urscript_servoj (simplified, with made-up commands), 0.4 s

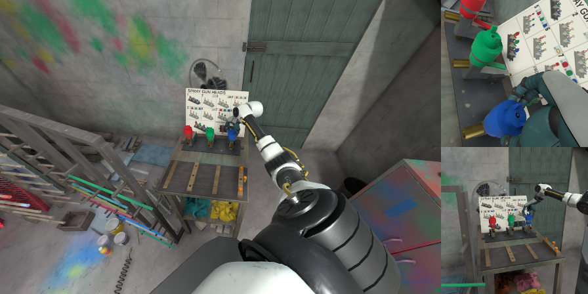R joints 28 43 70 47 -67 -15, 533 -547 966, 0 0 -100, 100 1 0, 43, tips 11 19 124, 24 76 125, 5 76 126, -10 43 56, -22 41 51. Torso joints 433. Base. Head -40 45. Camera 56 -60 1538, 54 -45 -72, -64 -77 0
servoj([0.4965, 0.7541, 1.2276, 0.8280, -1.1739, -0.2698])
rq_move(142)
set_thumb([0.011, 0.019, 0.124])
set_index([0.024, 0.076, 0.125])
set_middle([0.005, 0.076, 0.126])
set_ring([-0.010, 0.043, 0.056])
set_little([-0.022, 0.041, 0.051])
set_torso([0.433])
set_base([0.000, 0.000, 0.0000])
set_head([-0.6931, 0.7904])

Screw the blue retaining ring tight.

servoj([0.4962, 0.7507, 1.2291, 0.8197, -1.1752, -0.2547])
rq_move(108)
set_thumb([0.012, 0.010, 0.124])
set_index([0.024, 0.084, 0.126])
set_middle([0.005, 0.084, 0.126])
set_ring([-0.010, 0.042, 0.057])
set_little([-0.021, 0.041, 0.052])
set_base([0.000, 0.000, -0.0007])
